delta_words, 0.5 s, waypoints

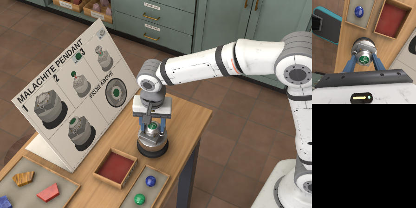R -8 936 711, 0 100 0, -100 0 7, 50. Camera 1039, 0 76 65, 100 0 0

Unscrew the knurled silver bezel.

R up 1 away 1 ccw 63 close 10
